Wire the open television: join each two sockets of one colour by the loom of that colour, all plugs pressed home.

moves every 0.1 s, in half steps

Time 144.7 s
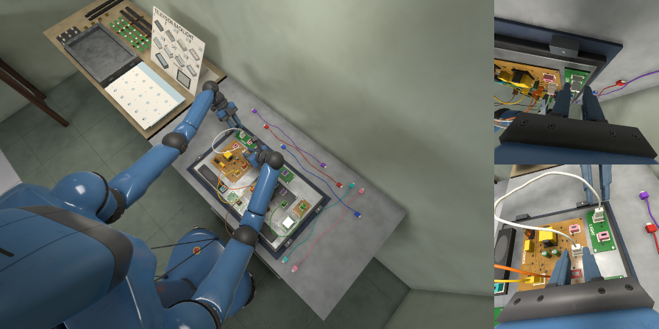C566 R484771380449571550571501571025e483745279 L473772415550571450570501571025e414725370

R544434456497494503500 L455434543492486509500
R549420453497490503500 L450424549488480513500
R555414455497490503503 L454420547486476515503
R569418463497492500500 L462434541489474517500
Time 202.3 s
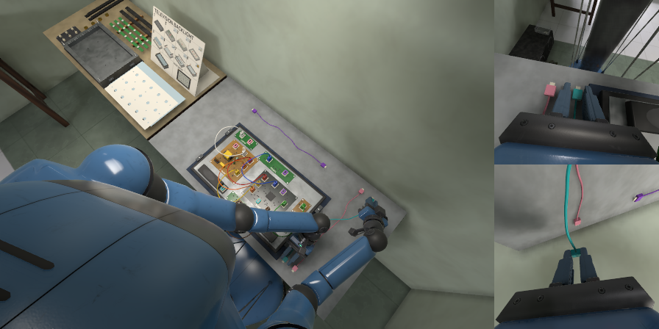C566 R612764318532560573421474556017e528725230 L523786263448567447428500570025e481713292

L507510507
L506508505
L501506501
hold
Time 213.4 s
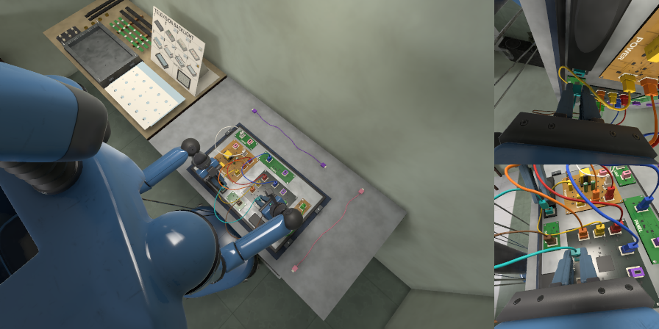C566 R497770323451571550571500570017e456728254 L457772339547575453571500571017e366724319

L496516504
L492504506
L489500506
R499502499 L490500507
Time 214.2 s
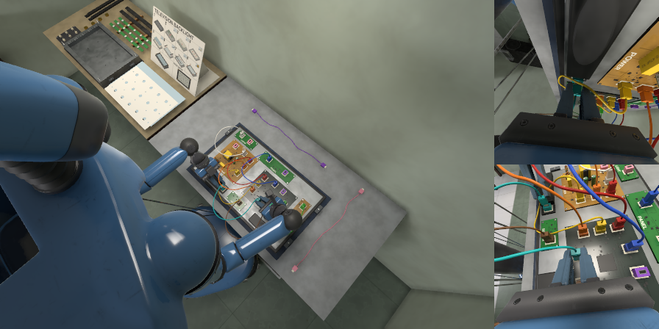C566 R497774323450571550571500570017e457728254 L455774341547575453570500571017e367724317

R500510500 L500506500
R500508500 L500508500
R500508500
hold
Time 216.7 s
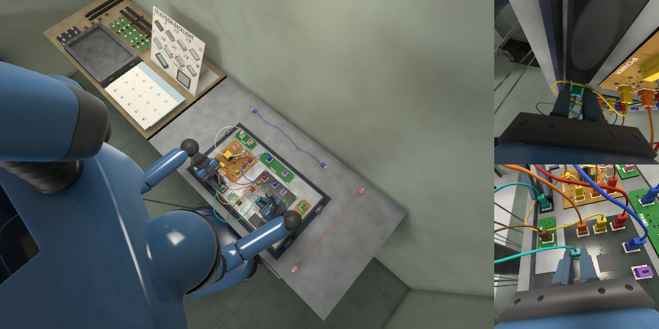C566 R497776324450570551571500570017e457728255 L455776341547575453570500571027e367724317

hold
R500500500
hold
hold
hold
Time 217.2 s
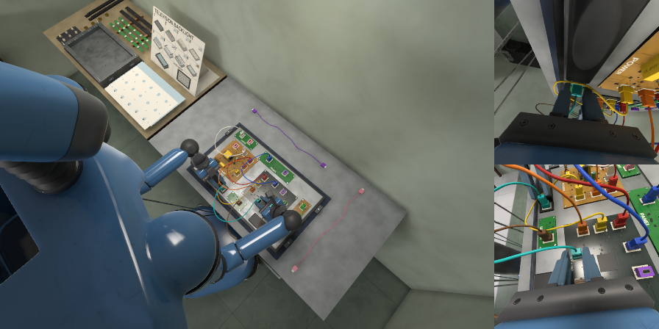C566 R497777323450571550571500570025e457728255 L455776341547575453570500571025e367724317

R512484490 L488486510501500501500
R525470479 L478472518505500507500
R528468482503502503500 L474476517515500516500
R526472486507502507500 L472484510527500527500
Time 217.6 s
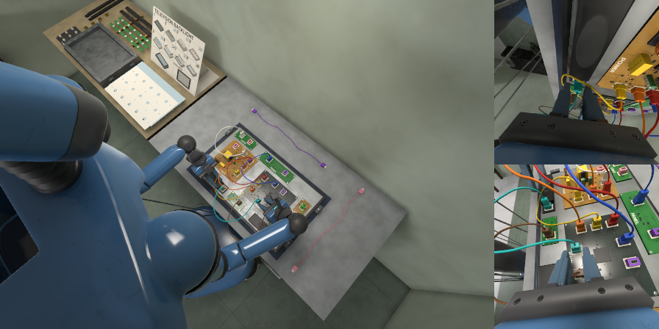C566 R501772320450570551572500570025e458728256 L451772344542580458570501571025e366724316

R528474490509504508500 L475482509537496531500
R529476492509504508503 L479476516542492528503
R531474490510506507500 L484462526546488521500
R536468487511510502500 L487448534547482517500
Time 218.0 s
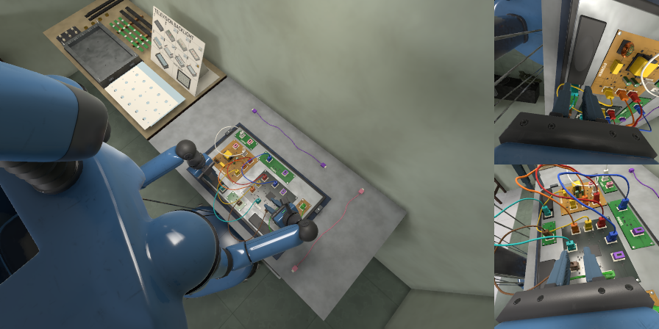C566 R508765318449562559575499566028e462728258 L446765349524597492565490575027e359723322

R549454480511518497500 L488434543543476515500
R563446471510526493500 L492430553539472514500
R581456463502526486500 L521442566526470507500
R596472458495524482500 L554458577513472501500
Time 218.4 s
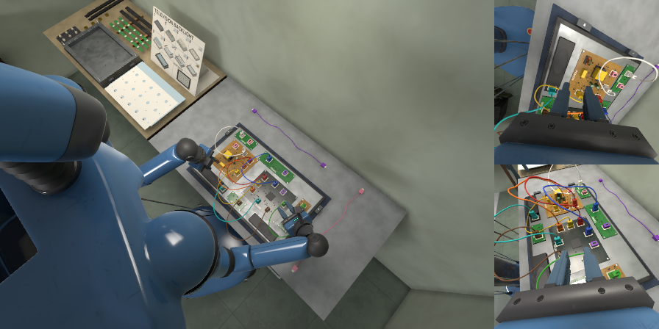C566 R524755310466563570585489552028e465728259 L448751361516597520550475583028e365725329

R599484455491522483500 L570468586506478497500
R593492455488520483500 L573470589503482494500
R587492456485516484500 L566468594500482492500
R585490456482516484500 L559468595497480492500
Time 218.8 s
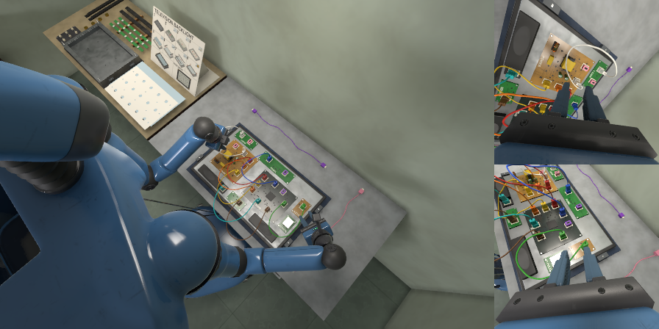C566 R544752300484573567590483540028e474728259 L463744381517596523535472589028e389728335

R585488461478516485500 L552468597494478489500
R585488470474514484500 L549470600491476486500
R587486477470512483500 L542470602487474485500
R586484484464512483500 L535470603482470481500
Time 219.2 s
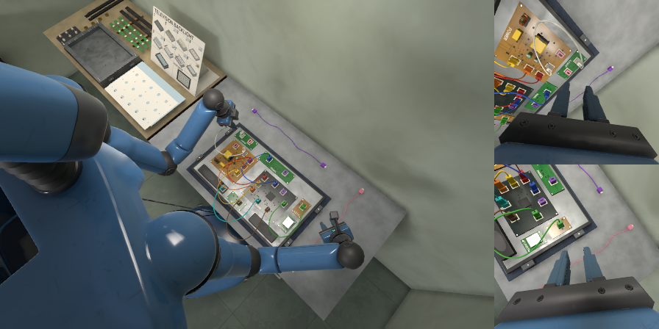C566 R563749293499586551592480535028e486725259 L473737403523596518515478597028e406725349

R583480493460512485500 L525470602477468478500
R579476500457510485500 L514468600474464478500
R572474507456508486500 L502466595471462478500
R566472512457506488500 L495466585470462480500
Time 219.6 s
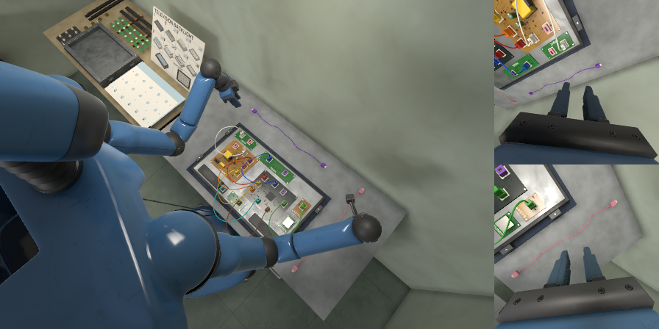C566 R580744294511597521592482535028e500720265 L476730425535593505485500599028e414719366

R560468515459506489500 L489466577471462481500
R559466516459506492500 L486464571471460481500
R556462519459504492500 L479462567471458484500
R555458521460502493500 L474462563474458487500
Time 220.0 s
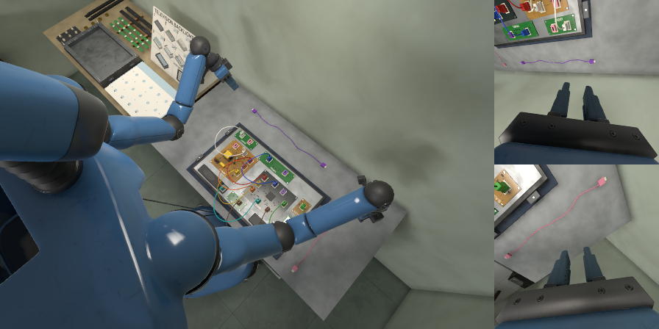C566 R593737298517598489592488537028e513712276 L472722441546589497458525587028e413712380

R555454523460502496500 L470462562477456490500
R553448525460502499500 L466462561480452492500
R551440528462502503500 L460464558484450496500
R548436528465504506500 L457468555489450503500
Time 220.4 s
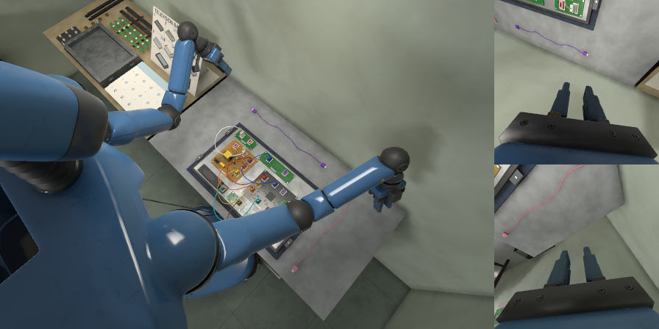C566 R605725303516590460593500537028e526696290 L464714454550586503431538562028e410707389

R538440524470504505500 L462474550495456506500
R528450517476502505500 L468482541499464507500
R519462512483502506500 L474486528502474507500
R510472507490502505500 L481490518503482506500
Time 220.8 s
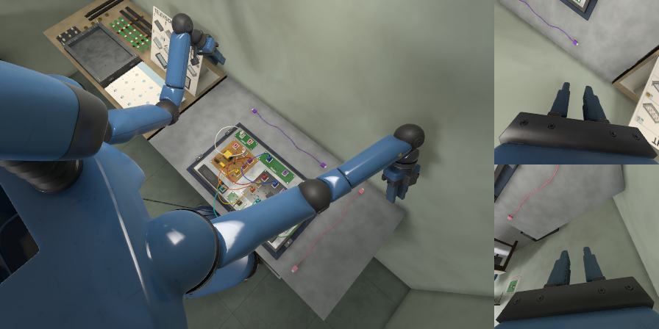C566 R611714307510583446594510534028e535676299 L458711462544589514416535542028e409704393

R503486503496500502500 L492494509
R500496500 L497498503
L500500500500500500500
hold
hold
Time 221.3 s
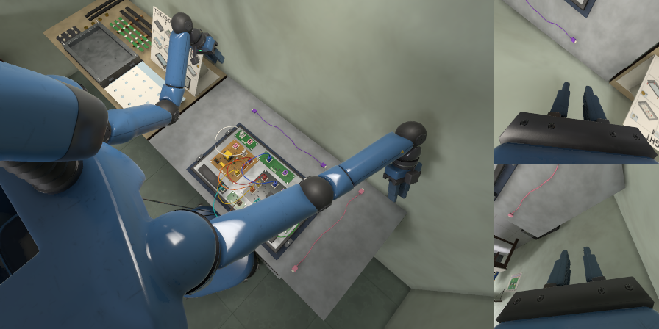C566 R611713307510583445594511534028e536674300 L457710463543589515415534541028e409704393

R500504500 L499504499
R500512500e500512500 L499512499e500514500
R499522499e501524501 L500522500e501526501
R499532499e500534500 L500530500e501534501
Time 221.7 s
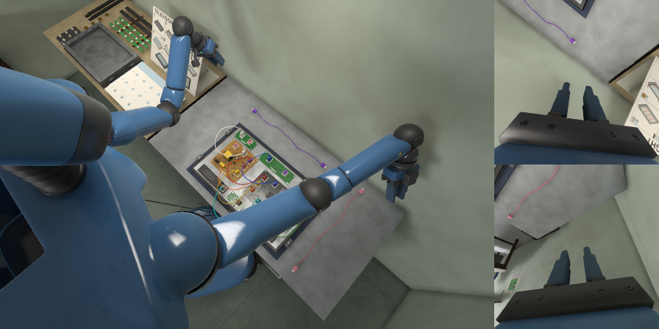C566 R611716307510583445594511534028e536676300 L457713463543589515415534541028e409707393

R500538500e500536500 L500538500e500538500
R500546500e500538500 L500548500e498542496
R500546500e500538500 L500546500e498542496
R500542500e500538500 L499542499e499540499
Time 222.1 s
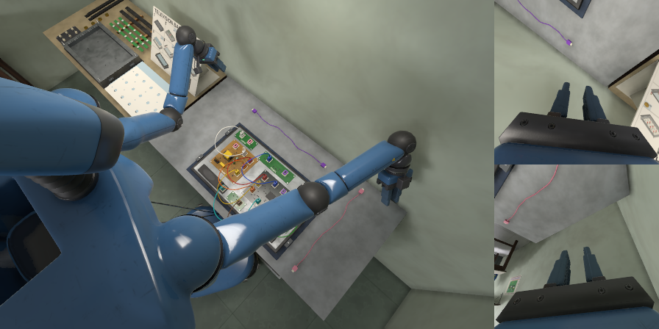C566 R611727307510583445594511534028e536685300 L457724463543589515415534541028e409716392

R500536500e501538501 L499536499e500538500
R500536500e500538500 L500536500e501538501
R499538499e500538500 L500538500e500540500
R499538499e500538500 L500538500e500538500
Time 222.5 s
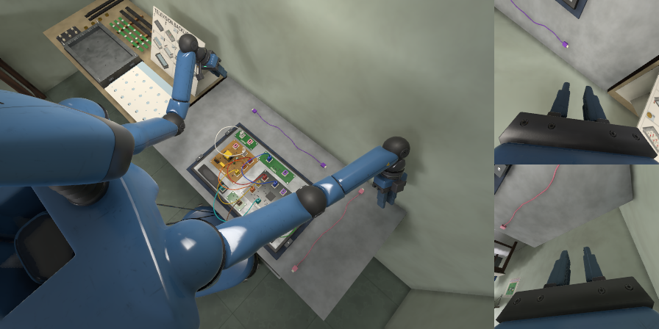C566 R611735307510583445594511534028e536693300 L457732463543589515415534541028e409724392

R500534500e500536500 L500534500e500538500
R500534500e501536501 L499534499e501538501
R500538500e500538500 L499538499e500540500
R499540499e500540500 L500540500e500540500
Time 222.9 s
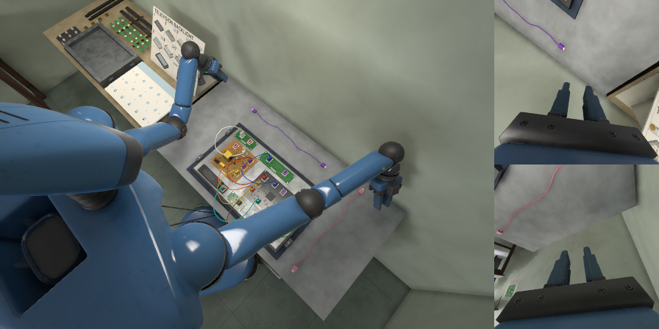C566 R611744307510583445594511534028e536702300 L457741463543589515415534541028e409733392

R499538499e500538500 L500538500e500540500
R500536500e501536501 L500536500e500538500
R500534500e501536501 L500534500e500538500
R500538500e500538500 L499538499e500540500
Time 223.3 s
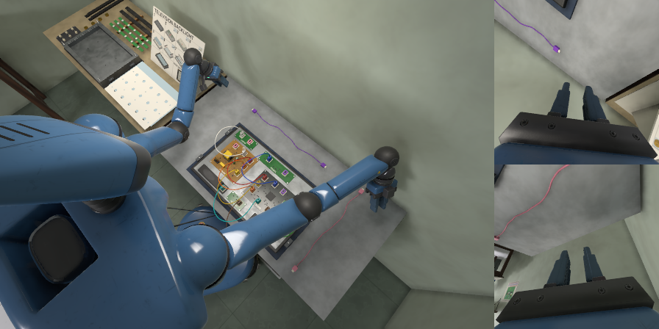C566 R611752307510583445594511534028e536710300 L457749463543589515415534541028e409741392

R499538499e500540500 L499538499e500540500
R499538499e500538500 L500538500e500540500
R500538500e501536501 L500536500e500538500
R500538500e501536501 L500538500e500538500
